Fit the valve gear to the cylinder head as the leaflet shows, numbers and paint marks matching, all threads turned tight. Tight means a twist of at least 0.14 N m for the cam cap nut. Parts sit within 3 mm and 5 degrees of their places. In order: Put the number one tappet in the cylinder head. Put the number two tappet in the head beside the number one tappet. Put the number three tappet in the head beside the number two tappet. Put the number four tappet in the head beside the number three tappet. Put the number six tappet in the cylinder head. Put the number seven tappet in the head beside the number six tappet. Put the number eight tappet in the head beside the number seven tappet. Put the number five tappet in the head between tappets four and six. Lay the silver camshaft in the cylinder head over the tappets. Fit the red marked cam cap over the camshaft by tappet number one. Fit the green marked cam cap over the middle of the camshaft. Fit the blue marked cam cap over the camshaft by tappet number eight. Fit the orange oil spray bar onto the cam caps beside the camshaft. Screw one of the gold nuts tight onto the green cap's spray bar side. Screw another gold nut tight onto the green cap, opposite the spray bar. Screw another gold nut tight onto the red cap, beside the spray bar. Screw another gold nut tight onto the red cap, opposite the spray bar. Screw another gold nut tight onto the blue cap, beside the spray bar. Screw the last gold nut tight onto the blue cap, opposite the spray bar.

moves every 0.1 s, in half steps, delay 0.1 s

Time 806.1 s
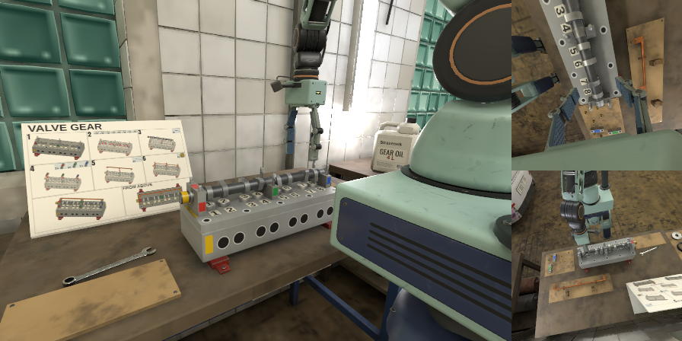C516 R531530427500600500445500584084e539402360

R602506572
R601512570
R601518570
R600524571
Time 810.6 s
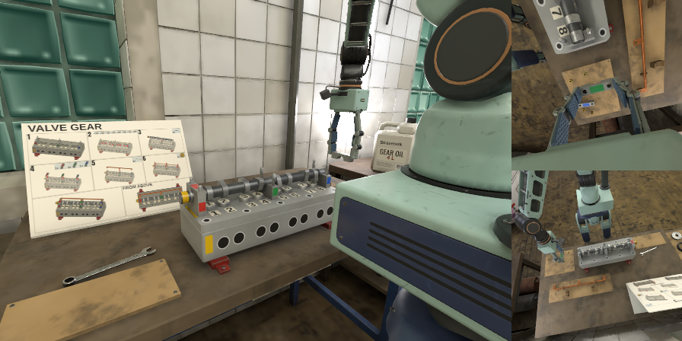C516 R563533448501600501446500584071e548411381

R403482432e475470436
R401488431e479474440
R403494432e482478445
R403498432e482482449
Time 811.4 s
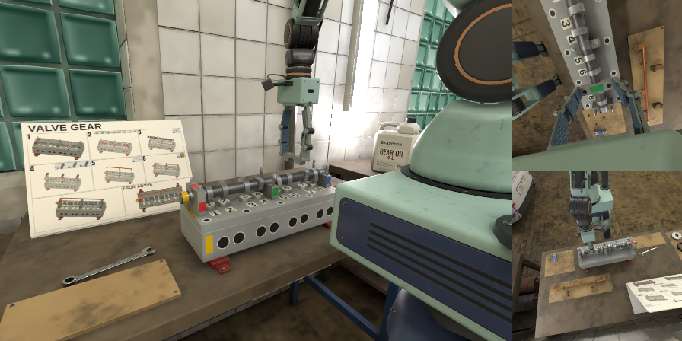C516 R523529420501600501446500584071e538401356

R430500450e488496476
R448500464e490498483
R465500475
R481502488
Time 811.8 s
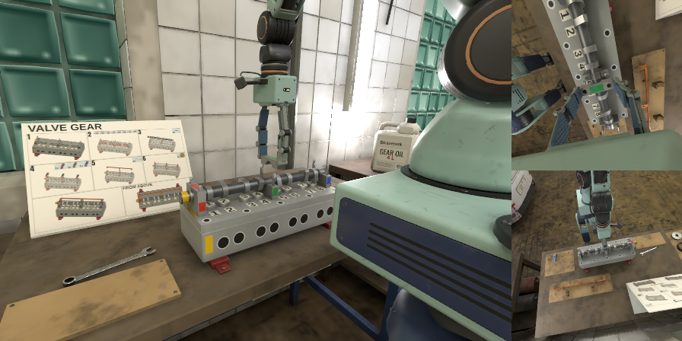C516 R506529408501600500446500584071e535400350

R492504494
hold
R500502500
hold
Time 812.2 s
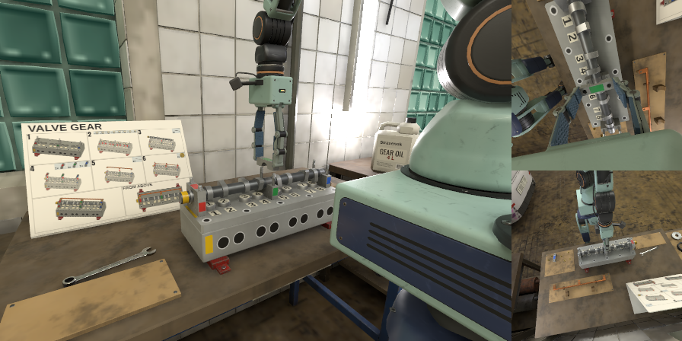C516 R505530407500600500446500584071e535400350

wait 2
R500502500
R500506500
R500510500
R500512500
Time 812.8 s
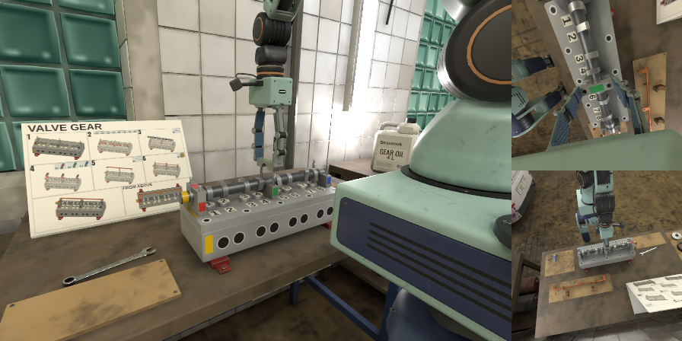C516 R505531407500600500446500584071e534400350

R502510501
R502510501
R500512500
R500512500
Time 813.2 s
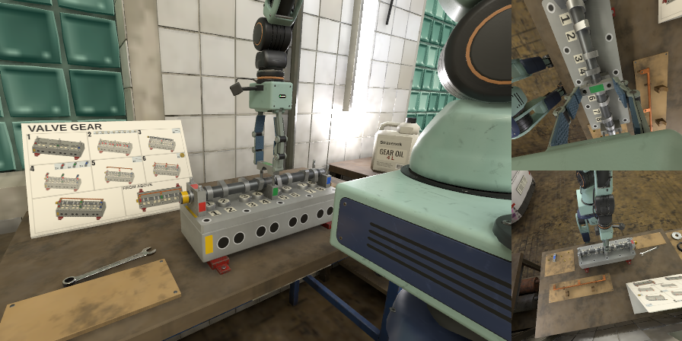C516 R505533407500600500446500584071e533401351

R500510500
R500510500502500501500
R500512500
R500512500
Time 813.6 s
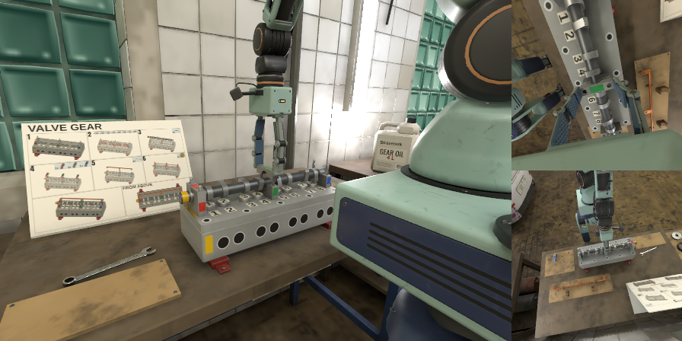C516 R505536407500600500446500584071e532402352

R500510500
R500510500
R500512500
R500512500
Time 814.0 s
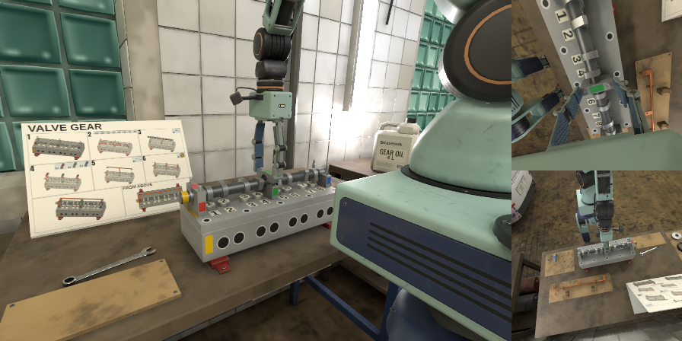C516 R505538407500600501446499584071e531403353

R500510500
R500506500
hold
hold
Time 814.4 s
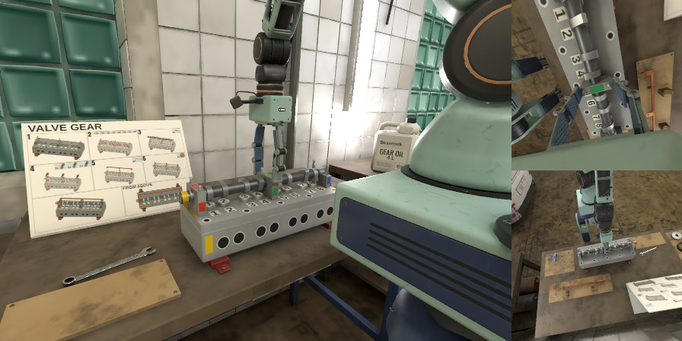C516 R505540407500600500446500584071e530404355

R500500500500500500500
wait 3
R500500500500500500513
hold
hold
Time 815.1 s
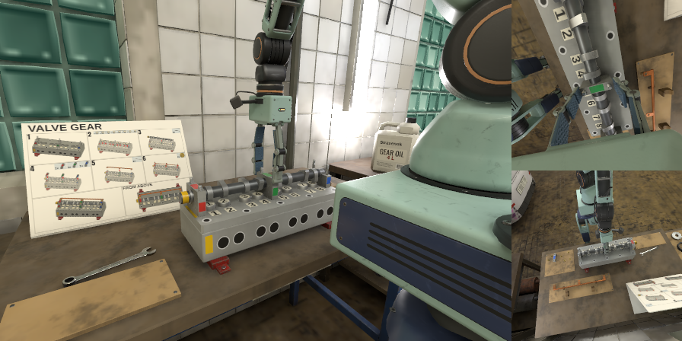C516 R505540407500600500446500584071e530404355

hold
R500496500
R502476501
R513456505
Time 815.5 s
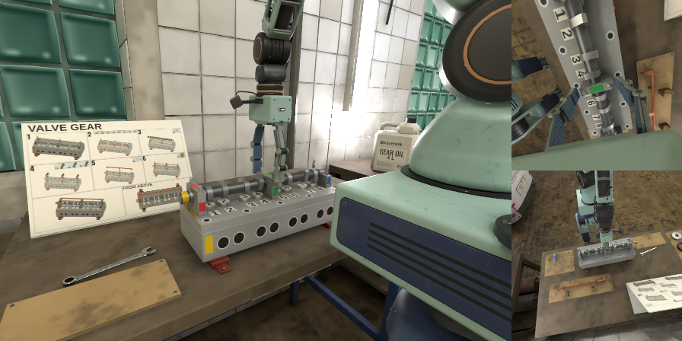C516 R505540407500600500446500584084e530404354

R548452520500502500500
R584464537500504500500
R607482546
R612496548500502500500
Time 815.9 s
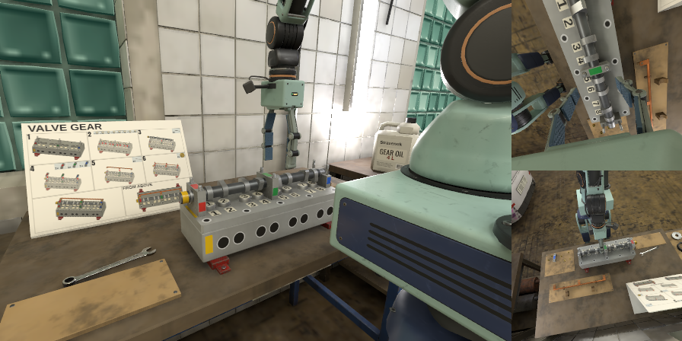C516 R515531412500600501447500585084e538400352

R614500549501504498500
R614500549501504498500e517506533
R613502551500504500500e515510538
R613506551
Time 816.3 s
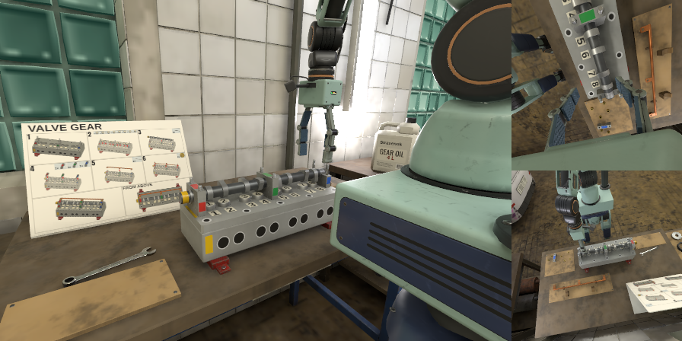C516 R540530422500600500449500586084e545400358

R616514550501504498500
R614522549501504498500
R612532548501504498500
R610538549501504498500
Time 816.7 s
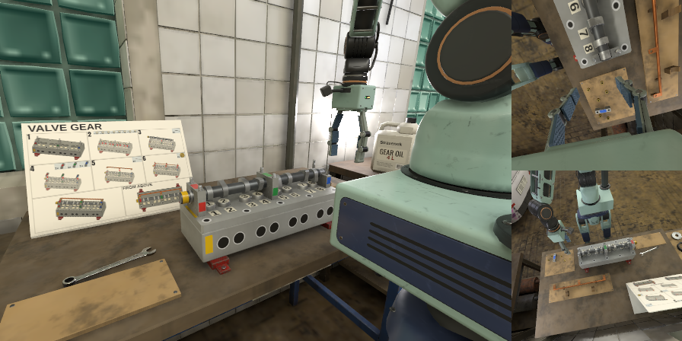C516 R564533433499600500451500587084e550404370

R606544548
R603550544503504499500e538548570
R599562543503504499500
R588570538
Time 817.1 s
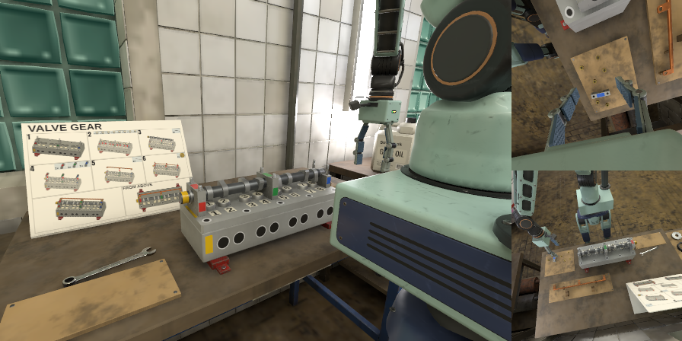C516 R588543444500600499454500589084e558413386

R564578528503502499500
R540580519
R518566509
R505546504
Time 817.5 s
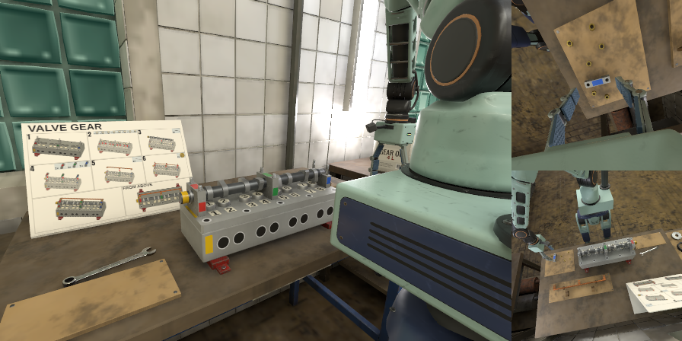C516 R603559450499600499455500589084e568426399

R501526503
R499512502
hold
hold
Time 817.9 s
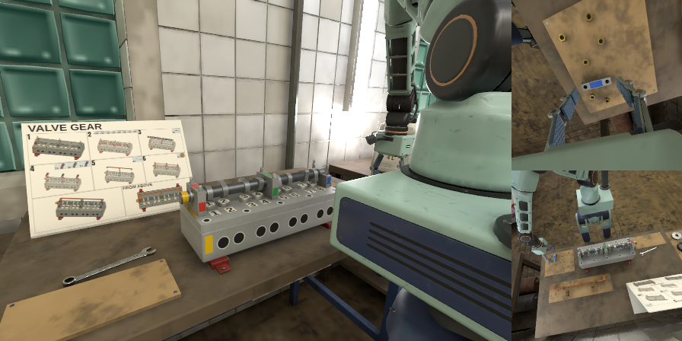C516 R604566451500600500455500589084e570431402

hold
hold
R500514500
R501526498
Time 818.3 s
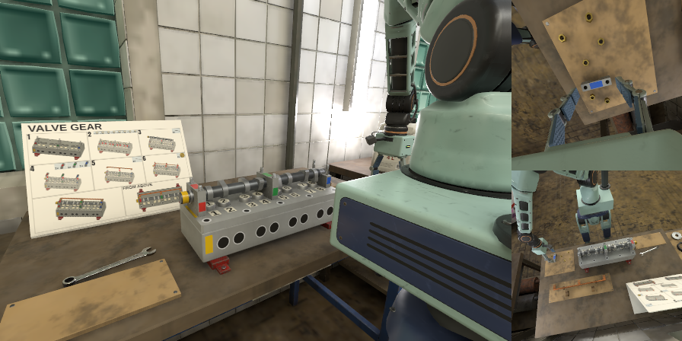C516 R604566451500600501455500589084e570430402

R501526498
R500518500e513510505
R500512500e512506503
R502508501500500500480e506504502
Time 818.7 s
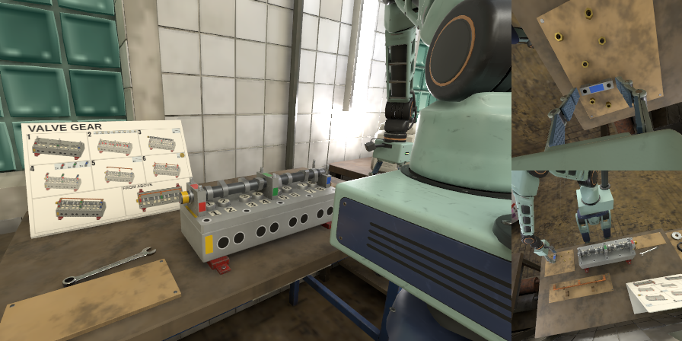C516 R604572450500600500455500589084e572433404

Re501504503
hold
hold
hold
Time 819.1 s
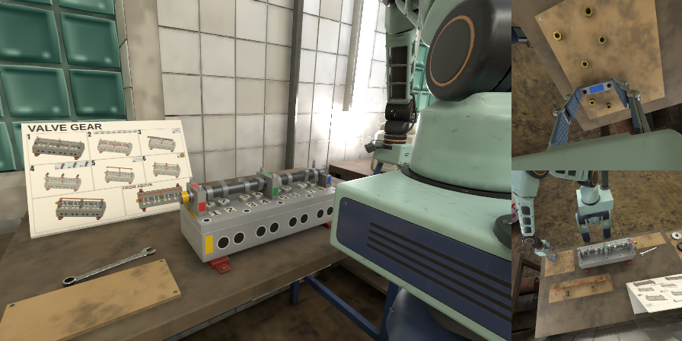C516 R604572450500600500455500589072e573434404

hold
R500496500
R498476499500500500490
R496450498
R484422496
